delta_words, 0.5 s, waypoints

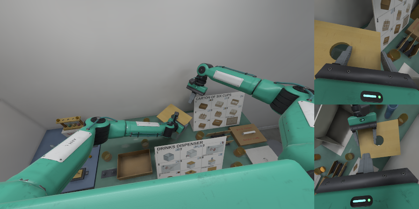R 216 565 506, -26 92 -31, -75 1 66, 0. L 178 735 455, 57 56 60, 73 0 -68, 77. Base. Camera 898, 0 76 65, 100 0 0

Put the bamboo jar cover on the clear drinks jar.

R right 0 tipaway 0 L left 1 down 2 near 1 tipnear 1 tipright 1 open 19 B500500500
